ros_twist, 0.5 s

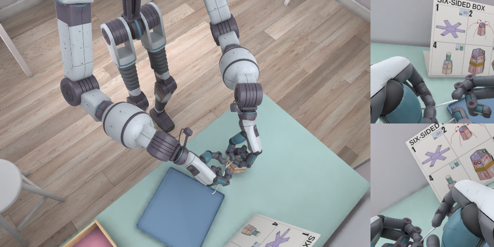R 709 -105 928, 20 85 -49, 95 -29 -11, 6, tips 24 39 133, 26 77 135, 9 55 93. L 708 -69 910, 4 -65 -76, -98 -17 9, 0, tips 24 -50 134, 28 -65 135, 9 -55 79. Base. Camera 880 -490 1932, -34 32 -88, 60 80 6

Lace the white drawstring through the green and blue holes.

right_twist: {linear: {x: -0.005, y: -0.033, z: 0.009}, angular: {x: -0.16, y: -0.04, z: 0.13}}
right_gripper: {position: 0.006}
right_thumb: {thumb_x: 0.000, thumb_y: 0.000, thumb_z: 0.000}
right_index: {index_x: 0.000, index_y: 0.000, index_z: 0.000}
right_middle: {middle_x: 0.000, middle_y: 0.000, middle_z: 0.000}
left_twist: {linear: {x: 0.000, y: 0.033, z: 0.008}, angular: {x: 0.25, y: 0.00, z: 0.00}}
left_gripper: {position: 0.000}
left_thumb: {thumb_x: 0.000, thumb_y: 0.000, thumb_z: 0.000}
left_index: {index_x: 0.000, index_y: 0.000, index_z: 0.000}
left_middle: {middle_x: 0.000, middle_y: 0.000, middle_z: 0.000}
cmd_vel: {linear: {x: 0.000, y: 0.000}, angular: {z: 0.000}}
